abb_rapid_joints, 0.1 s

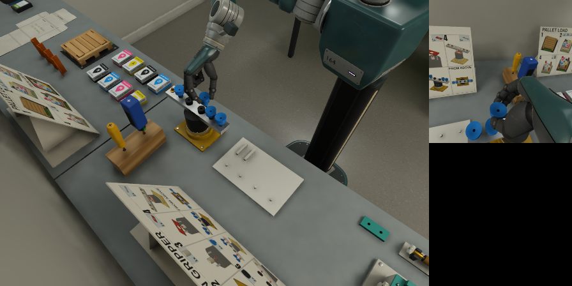R joints 111 72 -103 134 -117 62 -81, 481 -145 223, 15 46 -88, 95 -32 -1, 20, tips 15 29 124, 24 64 125, 6 64 125, -10 43 56, -22 42 51. Torso joints 642. Base. Camera 731 334 765, -28 -50 -82, -83 56 -6
MoveAbsJ [111.0,71.9,-103.2,134.1,-117.1,61.6,-80.6], vmax, fine, tool0;
g_MoveTo 20.3;
Set_thumb [15.3,28.6,123.7];
Set_index [24.0,63.6,125.0];
Set_middle [6.1,64.1,125.2];
Set_ring [-10.1,42.7,56.0];
Set_little [-22.0,41.8,50.6];
Set_torso [642.2];
Set_base [0.0,0.0,0.0];

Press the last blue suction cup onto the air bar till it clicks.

MoveAbsJ [111.3,80.4,-103.6,131.0,-113.8,59.4,-90.2], vmax, fine, tool0;
g_MoveTo 5.3;
Set_thumb [18.3,56.0,113.5];
Set_index [21.6,49.0,120.1];
Set_middle [5.4,49.5,119.0];
Set_ring [-10.5,42.2,56.6];
Set_little [-21.7,41.8,50.5];
Set_torso [643.3];
